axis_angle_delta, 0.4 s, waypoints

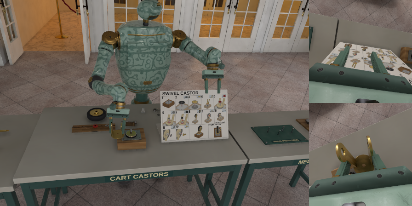R 615 -294 145, 44 -16 -88, -29 -96 3, 53. L 569 260 300, 49 -10 -87, -19 -98 0, 60. Base. Camera 1600 -437 902, -82 28 -50, 29 95 6

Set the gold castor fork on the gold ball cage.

right position: -3.7 8.2 1.8; rotation: 0.03 -0.03 1.00 18.2; gripper: 4.3
left position: 0.0 0.0 0.0
